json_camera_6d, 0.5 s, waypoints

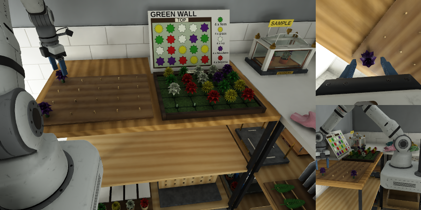R -437 -157 871, -1 78 63, 79 39 -48, 68. Base. Camera 499, 2 -78 -62
{"arm": {"position": [-0.437, -0.157, 0.871], "rotation": [0.616, -0.487, 0.619, 0.787, 0.393, -0.475], "gripper": 0.068}, "base": [0.000, 0.000, 0.000]}

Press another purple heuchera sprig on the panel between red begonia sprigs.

{"arm": {"position": [-0.437, -0.134, 0.889], "rotation": [0.616, -0.487, 0.618, 0.787, 0.394, -0.474], "gripper": 0.058}, "base": [0.000, 0.000, 0.000]}
